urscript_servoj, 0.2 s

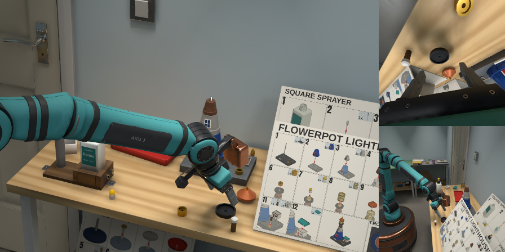R joints 26 3 111 8 38 -14, 705 -288 72, 46 -12 -88, 29 96 2, 80. Camera -545 -969 1069, 73 47 -49, 56 -82 5
servoj([0.4479, 0.0558, 1.9311, 0.1455, 0.6660, -0.2450])
rq_move(69)

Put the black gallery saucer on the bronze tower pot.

servoj([0.4494, 0.0730, 1.9618, 0.1647, 0.5944, -0.2976])
